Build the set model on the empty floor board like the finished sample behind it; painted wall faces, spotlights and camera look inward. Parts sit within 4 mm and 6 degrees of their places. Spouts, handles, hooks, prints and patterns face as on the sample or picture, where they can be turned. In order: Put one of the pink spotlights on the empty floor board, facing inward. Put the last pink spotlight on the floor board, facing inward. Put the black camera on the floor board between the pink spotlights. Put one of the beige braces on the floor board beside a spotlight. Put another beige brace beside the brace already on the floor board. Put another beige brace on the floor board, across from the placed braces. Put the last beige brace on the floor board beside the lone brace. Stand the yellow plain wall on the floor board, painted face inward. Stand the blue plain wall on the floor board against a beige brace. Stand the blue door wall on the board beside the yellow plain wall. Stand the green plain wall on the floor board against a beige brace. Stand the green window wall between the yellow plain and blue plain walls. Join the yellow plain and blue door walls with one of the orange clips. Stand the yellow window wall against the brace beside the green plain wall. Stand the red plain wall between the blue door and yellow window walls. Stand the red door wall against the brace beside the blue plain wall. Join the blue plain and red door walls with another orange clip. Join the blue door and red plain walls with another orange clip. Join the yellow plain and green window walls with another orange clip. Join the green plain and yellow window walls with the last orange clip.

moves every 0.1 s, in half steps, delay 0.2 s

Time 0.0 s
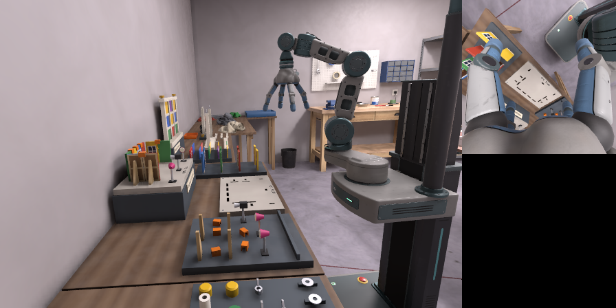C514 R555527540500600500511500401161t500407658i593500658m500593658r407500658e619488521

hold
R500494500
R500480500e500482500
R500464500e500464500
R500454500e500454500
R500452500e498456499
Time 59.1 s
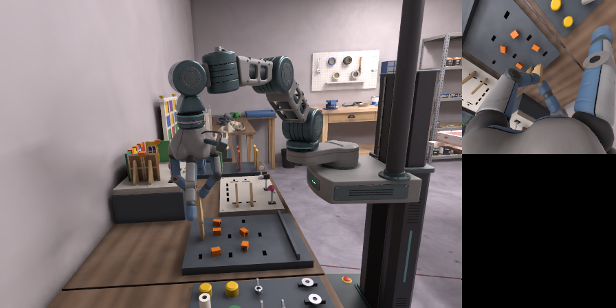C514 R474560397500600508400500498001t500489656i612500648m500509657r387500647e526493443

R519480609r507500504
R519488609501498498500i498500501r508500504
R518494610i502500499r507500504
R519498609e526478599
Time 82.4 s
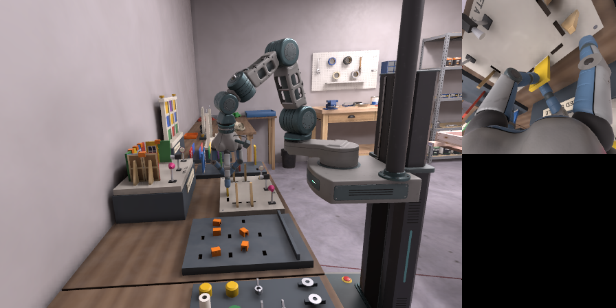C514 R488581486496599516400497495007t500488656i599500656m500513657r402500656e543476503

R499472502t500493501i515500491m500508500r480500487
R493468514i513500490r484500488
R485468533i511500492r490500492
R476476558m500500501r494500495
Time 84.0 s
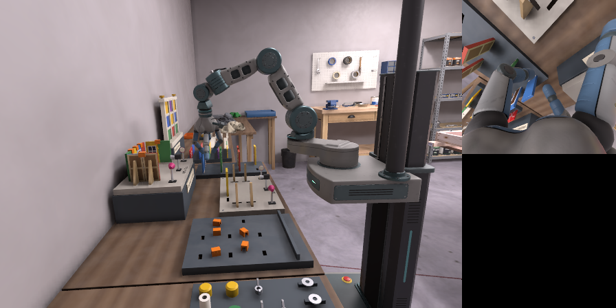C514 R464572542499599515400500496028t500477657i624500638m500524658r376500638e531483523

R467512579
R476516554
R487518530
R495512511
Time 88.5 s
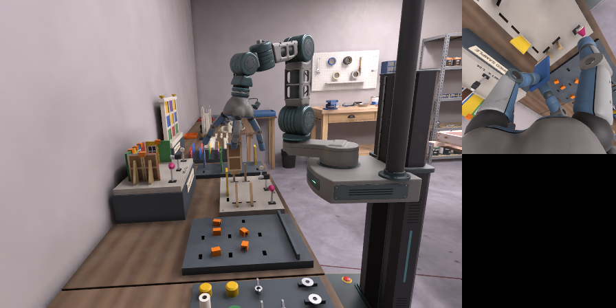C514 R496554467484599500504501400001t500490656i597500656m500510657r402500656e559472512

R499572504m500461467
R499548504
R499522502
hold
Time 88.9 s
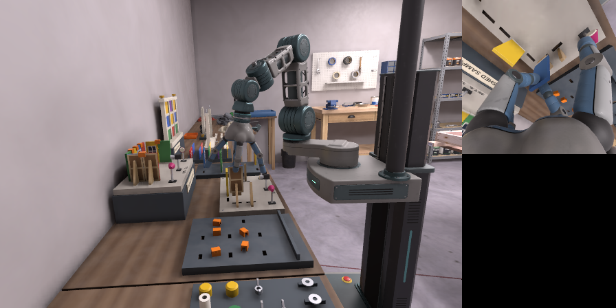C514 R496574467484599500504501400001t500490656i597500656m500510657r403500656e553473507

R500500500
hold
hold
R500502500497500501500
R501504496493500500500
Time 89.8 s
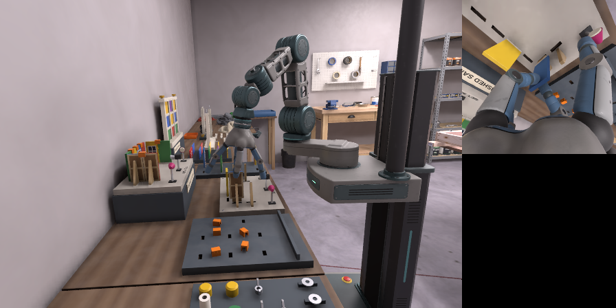C514 R497577466484599496504497400001t500490656i597500656m500510657r403500656e553473507

R500512500e496506502
R500510500
R502512501
R500514500
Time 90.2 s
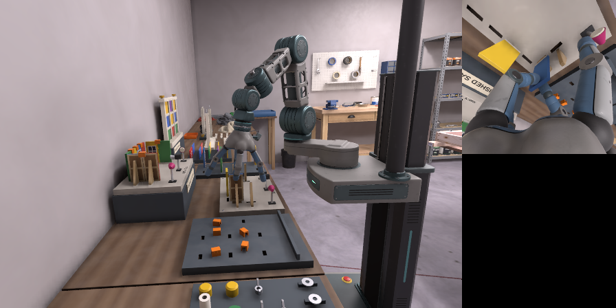C514 R497579466484599496504497400001t500490656i597500656m500510657r403500656e552474507

R500516500
R501516503
R500516500
R502518501
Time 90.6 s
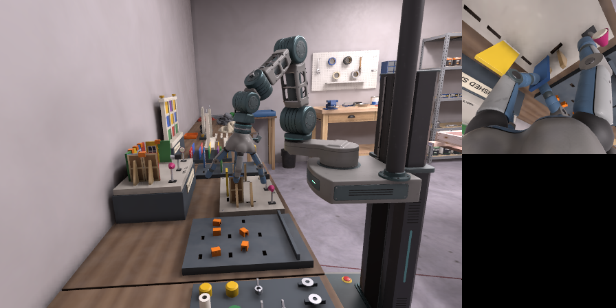C514 R497581466484599496504497400001t500490656i597500656m500510657r403500656e552474506

R500500500500500500500
hold
hold
hold
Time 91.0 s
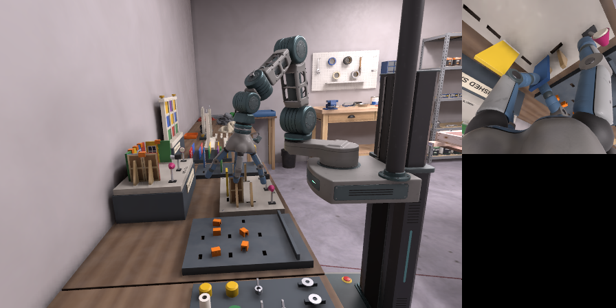C514 R497581466483598496504496400001t500490656i597500656m500510657r403500656e552474506

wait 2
R502500501t500521487m500468476
Rt500508495m500487492
R502498501t500499500m500501500
Rt500497500m500503500
R500498500t500495500m500504500
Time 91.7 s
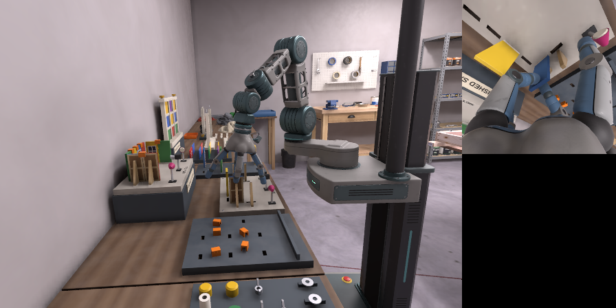C514 R497581466483598496504496400004t500489656i597500656m500511657r403500656e552474507

R500496500t500488500i512500493m500512499r488500493
R500482500i518500490m500512500r485500491
R498466503t500493501i520500488m500509500r482500489
R494446513501504498500i517500488r486500490
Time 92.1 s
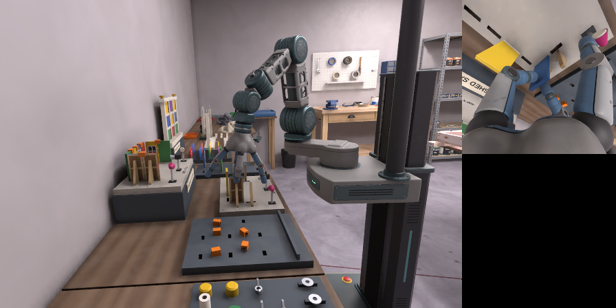C514 R497579466483599496504496400023t500479657i605500652m500520657r395500652e553474507

R488434528501510498500r489500492
R482438553501520498500i507500494r491500493
R475452574501530496500i504500496r494500495
R470468585501534496500
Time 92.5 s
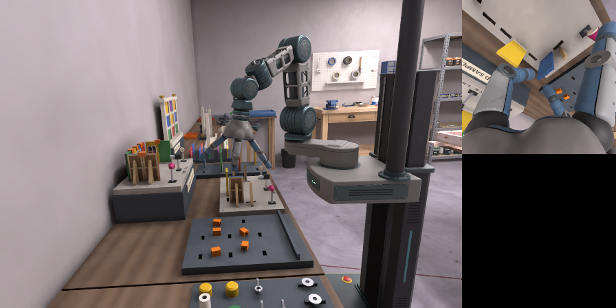C514 R495567472484599497496497400029t500477657i621500641m500524657r380500641e558473513

R468482587501536496500
R468490587501536496500r499500499
R468496587501536496500
R467500589501536498500
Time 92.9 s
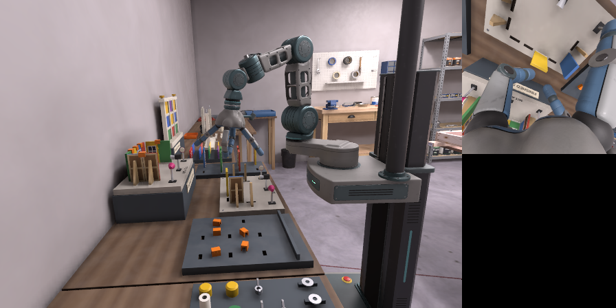C514 R488562490487599501471497404029t500477657i624500638m500524657r376500638e559473516

R470502588501536498500
R470504588499536497500
R467506589499536497500
R467508589499536497500
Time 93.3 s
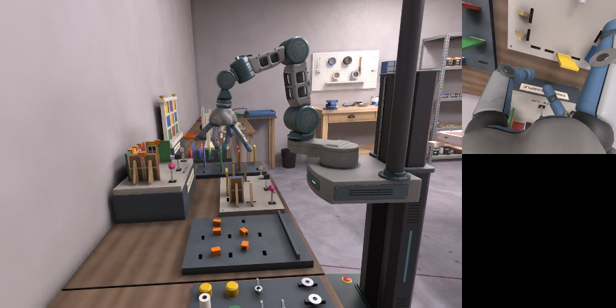C514 R481562509490599504447498416029t500477657i624500638m500524657r376500638e555473519

R468510587499536497500
R470512588499536497500
R470512588499536497500
R470512588498536499500
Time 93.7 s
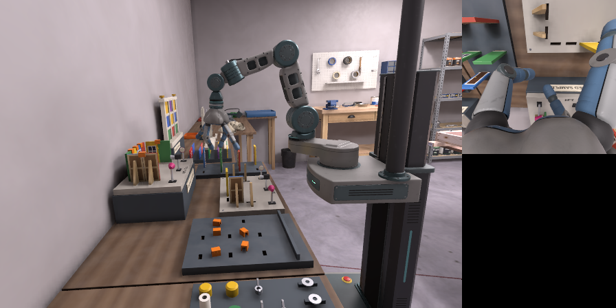C514 R475564526494600504428499430029t500477657i624500638m500524657r376500638e549475521

R468512587498536499500
R468512587498536499500
R468512587497536498500
R470512588497536498500e456536545
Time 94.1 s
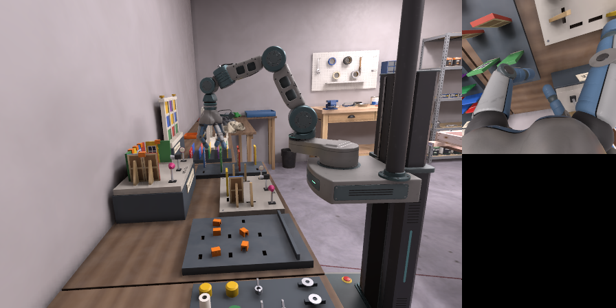C514 R469566545497600504412500452029t500477657i624500638m500524657r376500638e539479527

R470514588498536499500e457542546
R469516590498536499500
R467518589497534501500
R468520587499526502500
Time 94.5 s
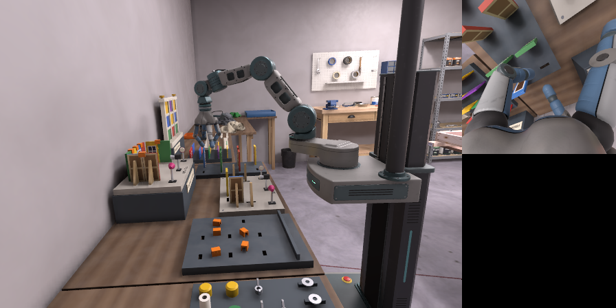C514 R462569566500600501402501480029t500477657i624500638m500524657r376500638e527489539

R472520582500520500500
R478522558
R487522534502504501500
R494512516
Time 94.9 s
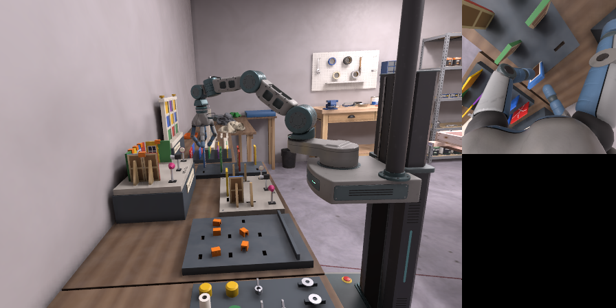C514 R456573581501600500400501495029t500477657i624500638m500524657r376500638e520499546

hold
hold
hold
hold
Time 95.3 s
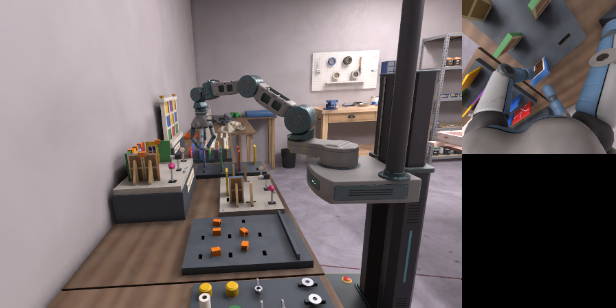C514 R455576584501600500400501496029t500477657i624500638m500524657r376500638e517504548

R498508499499500502500t500505500m500495500
R498518499
R500522500t500505500m500495500
R498518499t500505500m500495500
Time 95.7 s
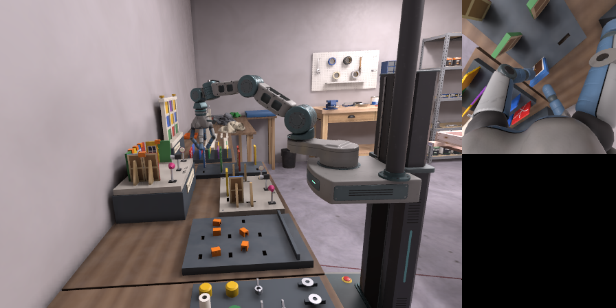C514 R455578584500600500400500496023t500480658i624500638m500521657r376500638e517504549

R501512498t500505500m500495500
Rt500505500m500495500
R500500500t500505500m500495500
Rt500505500m500495500
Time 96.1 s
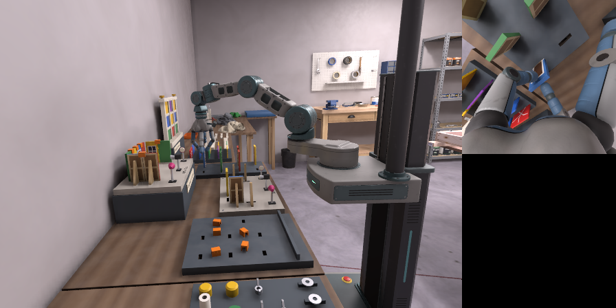C514 R455580584500600500400500496013t500485658i624500638m500517658r376500638e517504549

Rt500505500m500495500
R500498500t500501499m500499499
R500488500t500510493i497500502m500484490r502500502
R500474500t500520486i493500506m500469477r505500504
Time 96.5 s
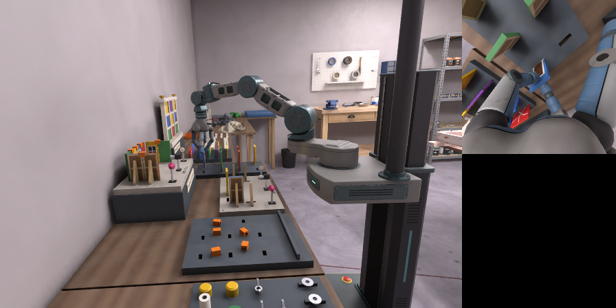C514 R455580584500600500400500496005t500489658i624500638m500513658r376500638e517504549

R503456492t500526481m500461468r507500506
R508448481i493500505m500462470r507500506
R519452453t500524483i493500505m500463470r507500505
R528464425i493500505r507500505
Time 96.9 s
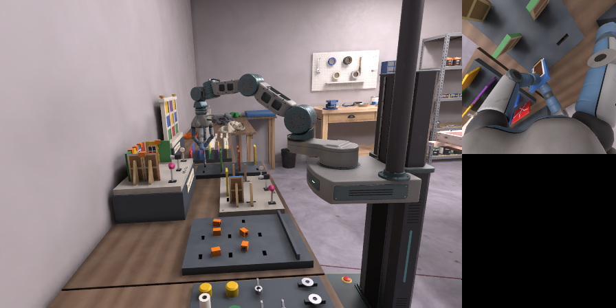C514 R455572582500600500400500496001t500491656i617500644m500511656r382500643e519501547

R536476406i493500505r507500505
R538486400i493500505r507500505
R539494398i493500504r507500505e552452458
R539498398i493500504r507500504
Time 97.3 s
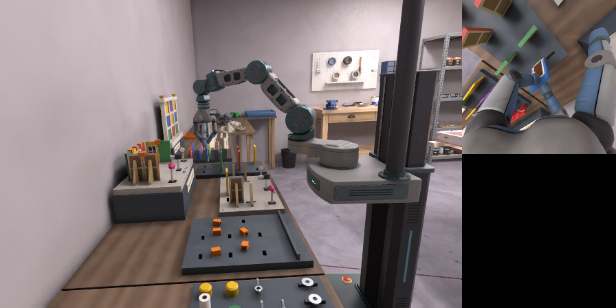C514 R462567564499600501400499496001t500491656i609500649m500511656r390500649e528487537

R540500400i492500504
R539504398i493500504
R539506398i494500503r504500502
R538506400r505500502
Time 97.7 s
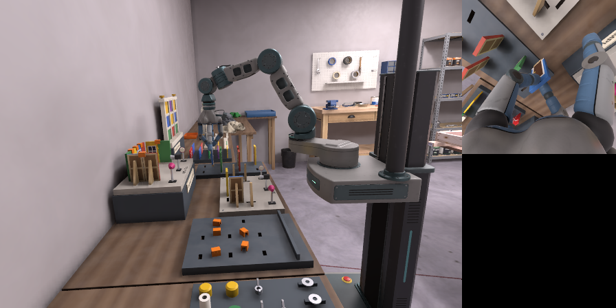C514 R471567542499600501400499496001t500491656i601500654m500511656r396500653e538479528

R538506400
R537508397r504500502
R539510398
R537512402
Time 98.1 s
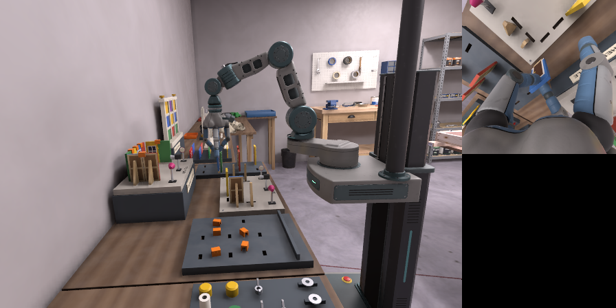C514 R479568521499600501400499496001t500491656i598500656m500511656r401500655e546475520

R533514414
R528518430
R517524456
R506526480
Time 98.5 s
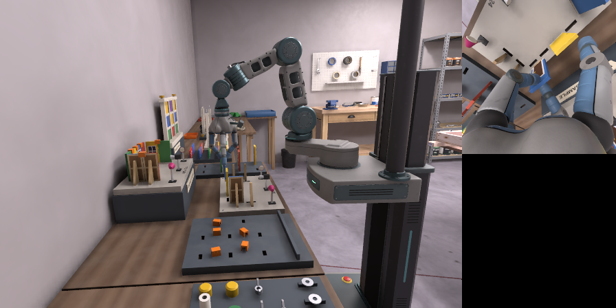C514 R486571503500600501400500496001t500491656i597500656m500511656r402500656e550474514

R501518496
hold
hold
Rt500523484m500462469
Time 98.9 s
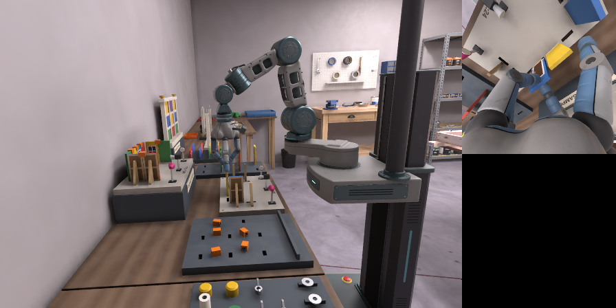C514 R487575500500600500400500496001t500491656i597500656m500511656r402500656e548474513

hold
R501502498501500503500
R501504496499500504500
R501506491498500506500
R500508493499500504500
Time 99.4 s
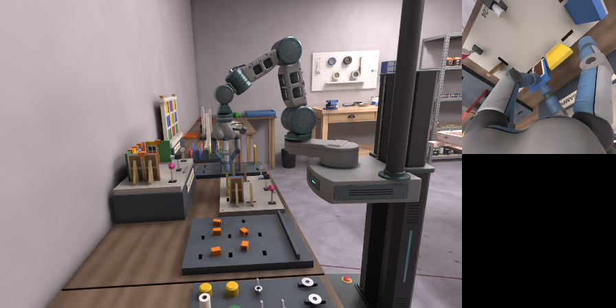C514 R487576500498600500400498496001t500491656i597500656m500511656r402500656e549474513

R501510496
R498512499
R500512500
R502512501
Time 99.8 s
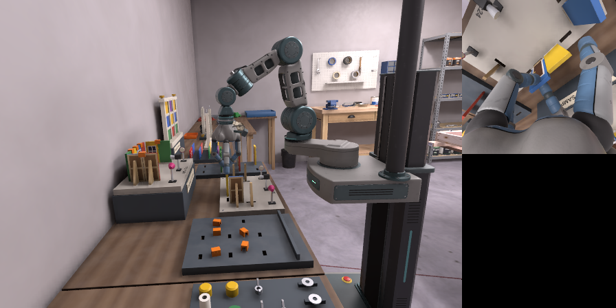C514 R487577499496600500400496496001t500491656i597500656m500511656r402500656e549474513

R502512501
R500514500
R500514500
R500514500
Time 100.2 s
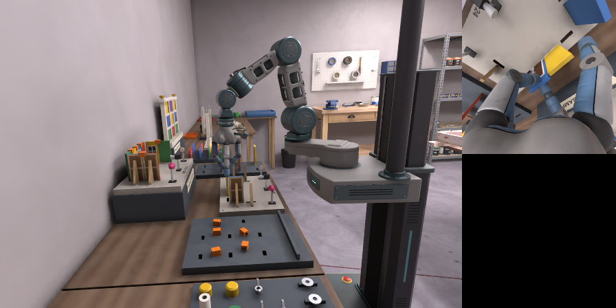C514 R487580499496600500400496496001t500491656i597500656m500511656r402500656e548474513

R500514500
R502516501
R498500499500500500500
R500500500t500524483m500463470
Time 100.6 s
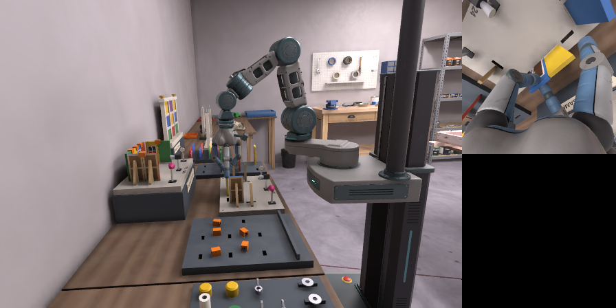C514 R487581499496600500400496496001t500491655i597500656m500511656r402500656e547474512

hold
hold
hold
hold
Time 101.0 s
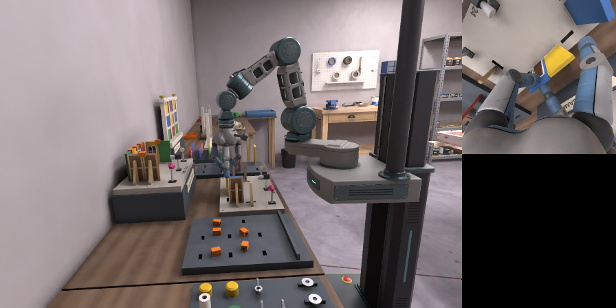C514 R487581499496600500400496496001t500491655i597500656m500511656r402500656e547474512

R502500501t500522485m500466474
Rt500510494m500483490
R500498500t500499500m500501500
Rt500497500m500503500
Rt500496500m500504500
R499496502t500489500i510500495m500510500r490500495
R500482500t500488501i515500492m500510500r485500491
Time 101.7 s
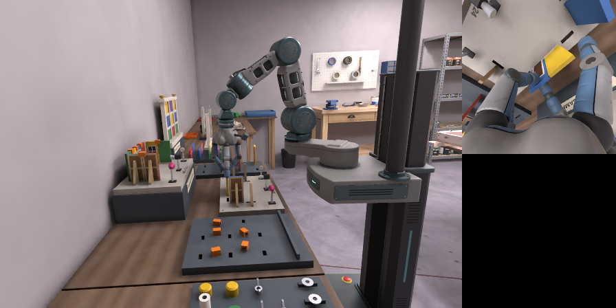C514 R487581499496600500400496496007t500488656i597500656m500514657r402500656e547474513

R501470503t500491501i515500491r481500488
R498466518i514500490r483500488
R495468540503500499500i513500490m500501501r488500491
R491474568506500499500t500500501i510500492r492500493
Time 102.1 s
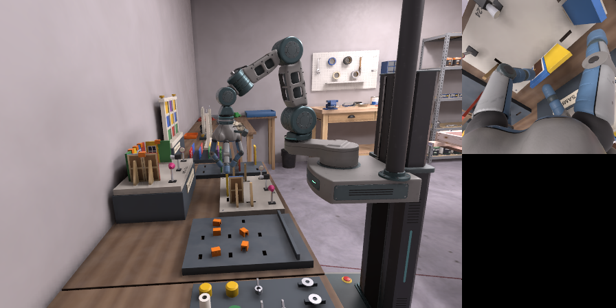C514 R487576499496600500400496496028t500477657i611500648m500523657r387500647e550473513

R488484590507500497500i507500495
R485492603508500498500i504500497r497500497
R484496607509500497500
R487498607511500498500i501500499
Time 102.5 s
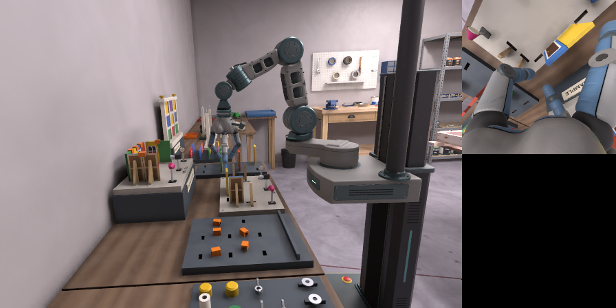C514 R485572515497600503400497496028t500477658i622500639m500524658r377500639e551473517

R485500605510500499500
R485502605510502499500
R485506605510502499500
R487510599508500498500
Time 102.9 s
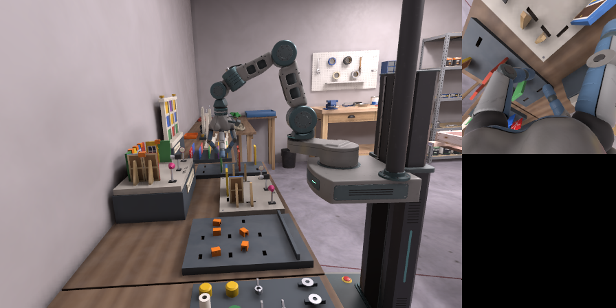C514 R482571538498600509400499495028t500477658i624500638m500524658r376500638e548475522

R489512589508500498500
R492518562
R494520534
R496514514
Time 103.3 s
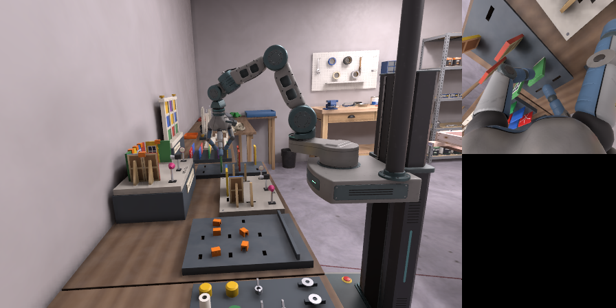C514 R479573558500599515400500496028t500477658i624500638m500524658r376500638e542478528

hold
R501500498
hold
hold
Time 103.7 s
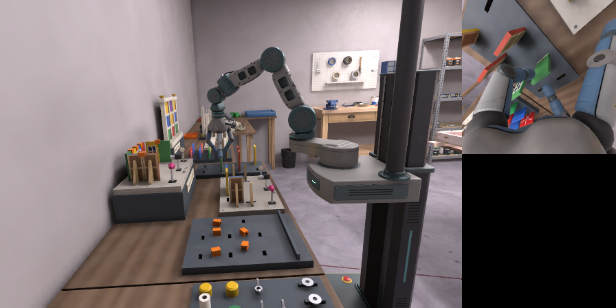C514 R478576561500599515400500496028t500477658i624500638m500524658r376500638e540479530

R498510499t500506500m500494500
R498518499
R499520497t500506500m500494500
R501518498t500506500m500494500
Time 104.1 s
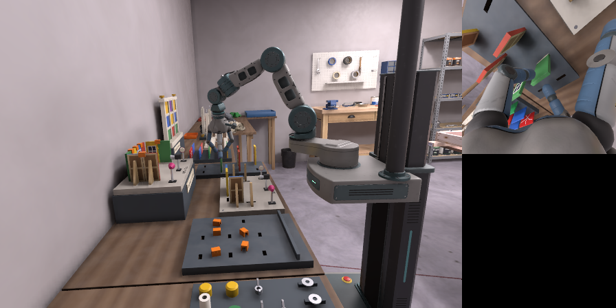C514 R478577561499599516400500496024t500479658i624500638m500521658r376500638e539479530

R500512500t500506500m500494500
R500506500t500506500m500494500
Rt500506500m500494500
Rt500506500m500494500
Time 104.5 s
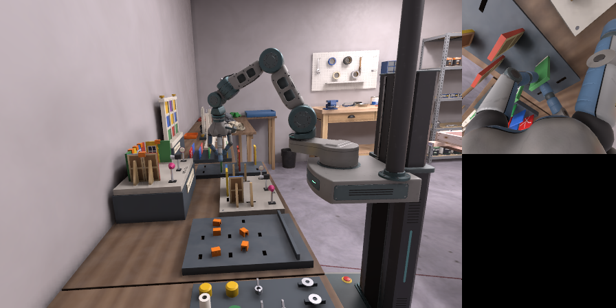C514 R478580561499599516400500496008t500487658i624500638m500514658r376500638e538480531

Rt500506496m500490494r501500501
R500498500t500516489i497500503m500475483r504500504
R500490500t500524481i493500506m500462468r507500505
R500476500t500526481i493500506m500461467r507500506
